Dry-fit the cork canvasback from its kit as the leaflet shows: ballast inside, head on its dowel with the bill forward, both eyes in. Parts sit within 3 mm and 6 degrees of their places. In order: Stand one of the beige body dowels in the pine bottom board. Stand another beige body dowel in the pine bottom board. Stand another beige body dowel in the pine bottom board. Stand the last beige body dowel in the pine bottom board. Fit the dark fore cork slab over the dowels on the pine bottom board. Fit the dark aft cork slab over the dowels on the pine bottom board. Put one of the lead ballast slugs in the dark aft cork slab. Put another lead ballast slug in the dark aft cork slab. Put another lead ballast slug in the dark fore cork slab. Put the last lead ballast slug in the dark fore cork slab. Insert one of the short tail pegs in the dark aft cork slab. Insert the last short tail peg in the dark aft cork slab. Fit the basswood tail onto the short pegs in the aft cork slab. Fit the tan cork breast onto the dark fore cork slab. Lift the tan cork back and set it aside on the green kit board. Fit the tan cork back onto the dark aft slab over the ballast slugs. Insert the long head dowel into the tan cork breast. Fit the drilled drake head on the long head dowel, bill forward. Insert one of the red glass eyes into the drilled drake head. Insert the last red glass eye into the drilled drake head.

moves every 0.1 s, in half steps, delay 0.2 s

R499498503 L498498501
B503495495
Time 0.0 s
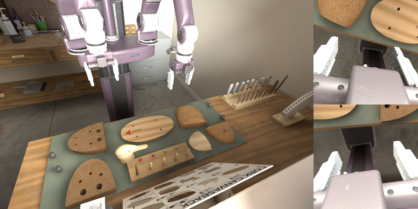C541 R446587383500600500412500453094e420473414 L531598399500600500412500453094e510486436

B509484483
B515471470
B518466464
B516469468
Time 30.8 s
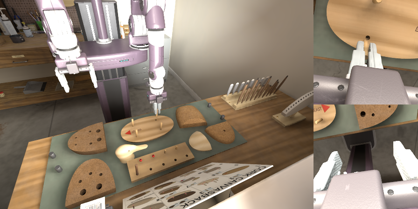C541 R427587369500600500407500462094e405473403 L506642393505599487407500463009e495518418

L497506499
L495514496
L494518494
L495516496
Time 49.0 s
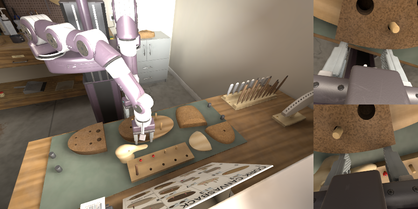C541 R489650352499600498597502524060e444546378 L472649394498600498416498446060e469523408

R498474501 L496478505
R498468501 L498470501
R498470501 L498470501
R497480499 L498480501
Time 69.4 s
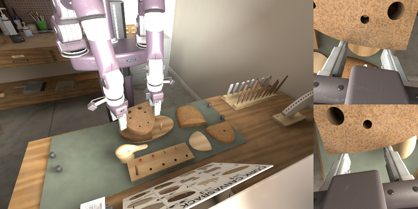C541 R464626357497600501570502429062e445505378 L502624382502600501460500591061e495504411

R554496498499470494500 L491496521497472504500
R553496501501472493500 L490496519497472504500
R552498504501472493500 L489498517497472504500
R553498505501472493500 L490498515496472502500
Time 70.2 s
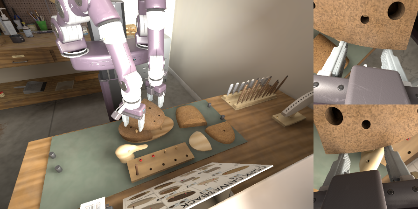C541 R481627354498600499596501471062e453511380 L502625394501600501421500562061e496502416

R552500515503472496500 L489496506496472502500
R550500516503472496500 L488498504495470503500
R548500517503472496500 L489498501494470501500
R549500519503472496500 L491496500496472500500
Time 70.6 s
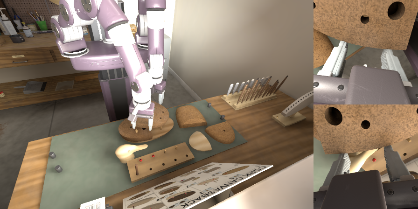C541 R491627355499600499600501495062e457515382 L502625399500600502409500541061e496501417

R548500522503472496500 L491496500496472500500
R546500523504472498500 L492496498496470500500
R546500525504472498500 L491496496494470501500
R544500526504472498500 L493496495494472501500
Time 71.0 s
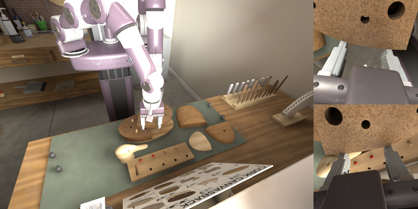C541 R501628357500600499598501519061e461520384 L501625402500600502402500517061e496501418

R545500528502472499500 L494496494496470500500
R543502529502472499500 L493496492496470500500
R541504530504470498500 L493498490495470498500
R537506530504472500500 L494502489495472498500
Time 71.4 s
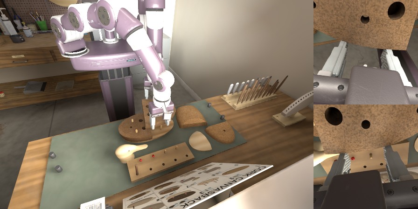C541 R510628360500600498591501542061e465525388 L500625403500600502400500494061e495501419

R522514524503484501500 L498510488495482498500
R510522518502496499500 L501518488
R500516513 L501512488e504514495
Le503506501
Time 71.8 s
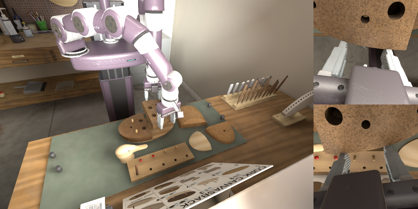C541 R517631363500600499584500555061e468531389 L499628404500600502402501479061e495503417

hold
R495498512
L500496487496502500500
hold
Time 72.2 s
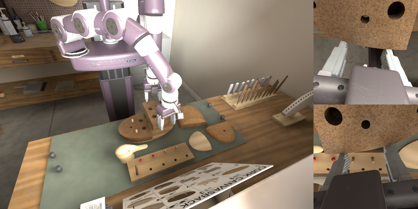C541 R517632363501600499583500555061e468531389 L499629404500600502402500479061e495504417

hold
hold
R495506512498504496500 L501512488490504494500
R493514513494506494500 L501528490485506490500
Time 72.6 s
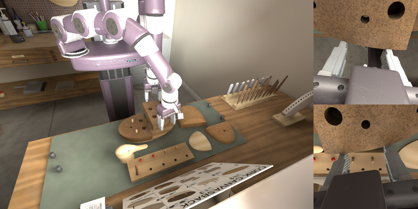C541 R517632363501600499583500555061e468531389 L499629404499600502402500479061e496504417

R492516515495506496500 L500526491
R494512515 L499514489
R496512509 L500508487
R495512507 L500506484495502498500
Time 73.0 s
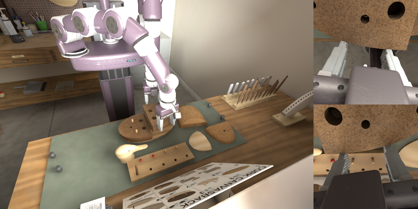C541 R516635364505600494584499554061e468530390 L499635405504600498402503480060e494511422

R496508509
L498496488
hold
R494498510
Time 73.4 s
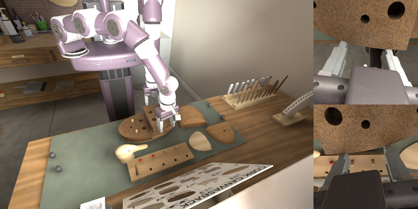C541 R517637363505600494584499554061e469532390 L500637404504600498402503480060e493512423

hold
R496500509
R497502511 L502498487
R498506513 L502502487
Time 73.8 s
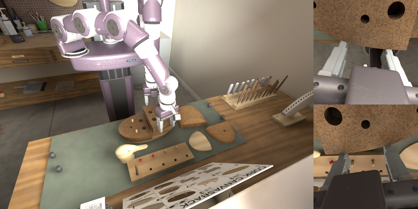C541 R517637363505600494584499554061e469532390 L500637404504600497402503480060e493512423

R497512511 L502506487
R497514511 L500508487
R496514509 L500510487e502512492
R494512510 L500508487
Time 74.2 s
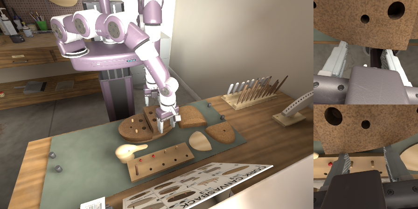C541 R517639364505600494584499554061e469534390 L500639405504600498402503480060e494514423

hold
hold
hold
R494512510 L497508486
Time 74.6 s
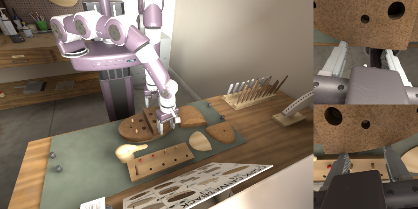C541 R517641363505600494584499554061e469536390 L500641405504600498402503480060e494516422

R493526508 L497522486
R493532508 L499526485
R493530508 L497524486
R494522510 L497516486e499520494
